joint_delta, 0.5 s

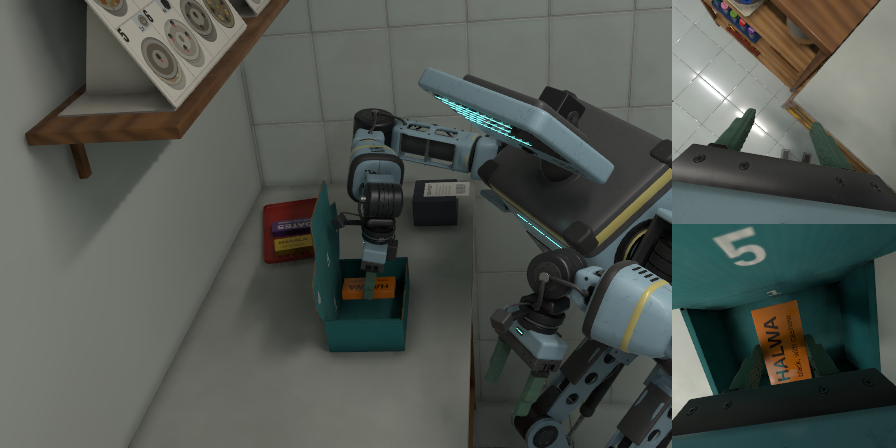R joints 136 48 -98 124 87 -90 104, 461 -210 905, 19 -11 -97, -46 -89 1, 55. L joints 151 73 -96 136 90 -88 62, 431 302 994, 41 0 -91, -1 -100 0, 77. Torso joints 333. Base. Camera 935 1163 1862, -26 -84 -48, -93 35 -11

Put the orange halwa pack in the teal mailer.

R438492448500410556523497 L499500499500499501500500 B500500500
